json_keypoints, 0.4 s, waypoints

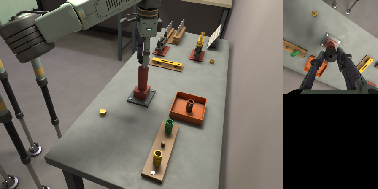R 685 -4 1033, 0 0 -100, -37 93 0, 38. Base. Camera 799 -657 1394, -13 77 -63, 98 21 5
{"arm": {"points": [685.1, -3.7, 1152.6, 695.5, -30.7, 1032.6, 674.3, 22.9, 1032.5]}, "base": [0.0, 0.0, 0.000]}

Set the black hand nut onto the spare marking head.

{"arm": {"points": [685.7, -4.8, 1146.2, 689.5, -13.8, 1026.2, 682.1, 4.8, 1026.3]}, "base": [-0.5, 0.2, 0.000]}
